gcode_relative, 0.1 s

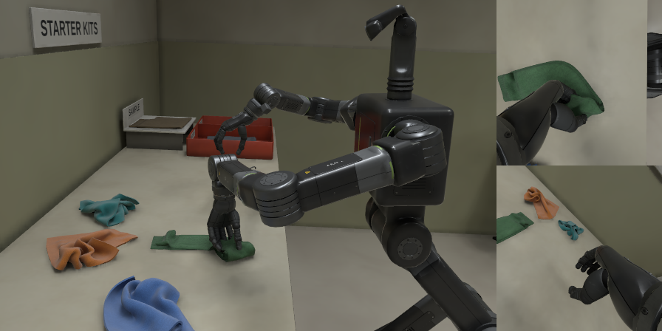R 455 -311 202, 9 1 -100, 99 15 9, 40, tips 15 19 124, 21 74 125, 4 74 125, -13 75 122, -28 77 109. L 420 57 30, -35 59 -73, -36 63 68, 11, tips 15 -34 124, 21 -60 125, 4 -60 125, -12 -61 122, -28 -63 110. Base. Camera 408 1170 602, -1 -96 -29, -100 0 4

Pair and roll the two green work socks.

T1 G91 G1 X0.0 Y0.0 Z0.0 A0.0 B0.0 C0.0 S39.8
T2 G91 G1 X0.0 Y-0.1 Z1.3 A2.4 B1.6 C0.5 S11.3
